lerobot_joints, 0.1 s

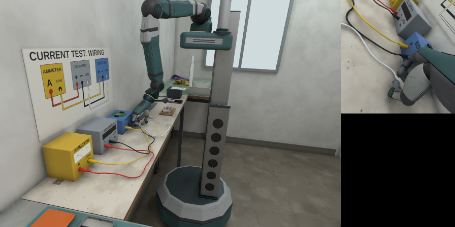R joints -52 87 105 -53 -2, 312 342 1, 5 3 -100, 60 80 5, 8, tips 18 31 106, 18 63 107, 6 45 75. Torso joints 916. Base. Camera 6 1261 412, 15 -93 -33, -98 -17 4
{"j1.pos": -51.7, "j2.pos": 87.3, "j3.pos": 105.2, "j4.pos": -52.5, "j5.pos": -2.0, "grip.pos": 8, "thumb_x.pos": 17.6, "thumb_y.pos": 31.0, "thumb_z.pos": 106.2, "index_x.pos": 18.2, "index_y.pos": 63.1, "index_z.pos": 107.3, "middle_x.pos": 6.4, "middle_y.pos": 44.5, "middle_z.pos": 75.2, "t1.pos": 915.9, "forward.pos": 0.0, "left.pos": 0.0, "turn_left.pos": 0.0}

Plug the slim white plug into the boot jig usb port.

{"j1.pos": -51.8, "j2.pos": 87.3, "j3.pos": 103.7, "j4.pos": -48.4, "j5.pos": 0.0, "grip.pos": 8, "thumb_x.pos": 17.4, "thumb_y.pos": 30.6, "thumb_z.pos": 106.8, "index_x.pos": 18.2, "index_y.pos": 62.9, "index_z.pos": 107.2, "middle_x.pos": 6.6, "middle_y.pos": 44.2, "middle_z.pos": 74.6, "t1.pos": 915.9, "forward.pos": -0.1, "left.pos": 0.0, "turn_left.pos": 0.0}
